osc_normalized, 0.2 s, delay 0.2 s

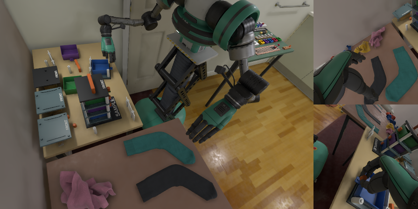R 378 -256 890, 0 -1 -100, 32 95 -1, 8, tips 15 35 124, 24 58 125, 6 58 124, -10 43 56, -22 42 51. L 380 431 1109, 0 0 -100, -100 0 0, 96, tips 15 12 123, 21 -106 124, 4 -106 126, -13 -107 122, -28 -104 102. Base. Camera 752 502 1599, -47 -38 -80, -78 60 18

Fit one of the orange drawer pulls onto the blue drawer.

[0.003, 0.000, -0.040, 0.000, 0.000, 0.000, 1.00, 0.000, 0.000, 0.000, 0.000, 0.000, 0.000, 0.000, 0.000, 0.000, 0.000, 0.000, 0.000, 0.000, 0.000, 0.000, 0.000, 0.000, 0.000, 0.000, 0.000, 0.000, -1.00, 0.000, 0.000, 0.000, 0.000, 0.000, 0.000, 0.000, 0.000, 0.000, 0.000, 0.000, 0.000, 0.000, 0.000, 0.000, 0.000, 0.000, 0.000]
